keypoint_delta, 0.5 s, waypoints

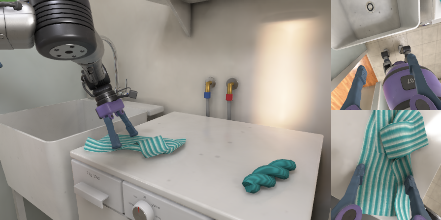R -130 255 667, 39 91 -15, -31 -3 -95, 98. L -564 21 743, 0 100 0, 81 0 -59, 100. Camera 273, -1 24 97, 100 2 0

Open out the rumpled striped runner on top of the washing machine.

R503458493495500513511498499 L501500500
